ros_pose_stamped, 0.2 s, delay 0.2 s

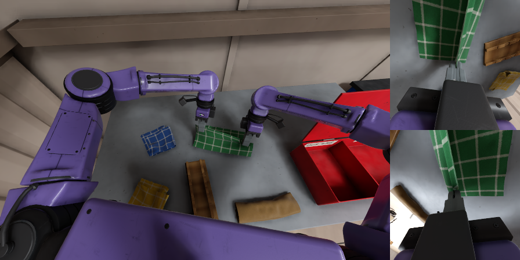R 446 -164 66, -30 3 -95, 95 -8 -30, 2. L 477 35 84, -26 2 -97, -96 8 26, 2. Base. Head 9 56. Camera 121 11 601, 55 8 -83, 15 -99 0
right_pose: {position: {x: 0.4459, y: -0.1644, z: 0.0664}, orientation: {x: -0.728, y: -0.668, z: 0.102, w: 0.115}}
right_gripper: {position: 0.0025}
left_pose: {position: {x: 0.4774, y: 0.0350, z: 0.0843}, orientation: {x: 0.670, y: -0.731, z: -0.096, w: 0.088}}
left_gripper: {position: 0.0020}
base: {forward: 0.0000, left: 0.0000, turn_left: 0.000}
head: {pan: 0.151, tilt: 0.978}

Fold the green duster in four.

right_pose: {position: {x: 0.4743, y: -0.1686, z: 0.0394}, orientation: {x: -0.716, y: -0.656, z: 0.162, w: 0.177}}
right_gripper: {position: 0.0018}
left_pose: {position: {x: 0.5119, y: 0.0313, z: 0.0483}, orientation: {x: 0.663, y: -0.723, z: -0.143, w: 0.131}}
left_gripper: {position: 0.0030}
head: {pan: 0.151, tilt: 0.976}
